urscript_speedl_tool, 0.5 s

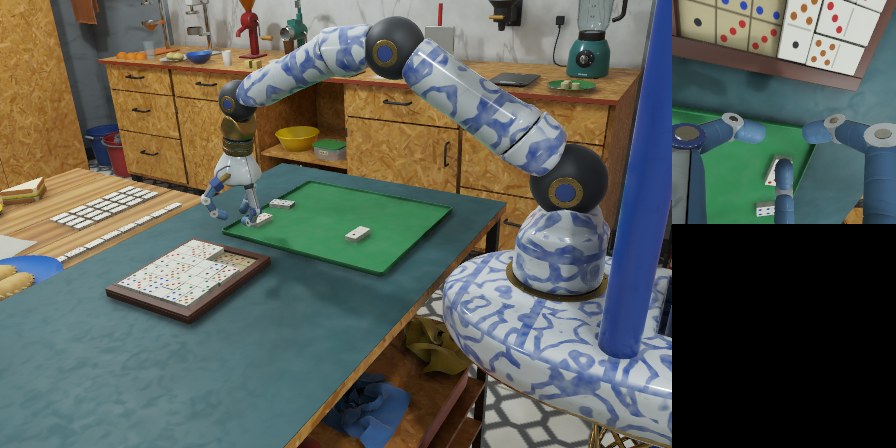R -227 489 1103, -13 99 6, -66 -14 74, 38, tips 0 -27 133, 23 14 133, -23 13 132. Base. Camera 546, -2 42 91, 100 5 0

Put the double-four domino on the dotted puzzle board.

speedl(in_tool([-0.278, 0.089, 0.013, 0.23, -0.04, -0.70]), a=5)
rq_move(187)
set_thumb([0.000, 0.000, 0.000])
set_index([0.000, 0.000, 0.000])
set_middle([0.000, 0.000, 0.000])
set_base([0.000, 0.000, 0.000])
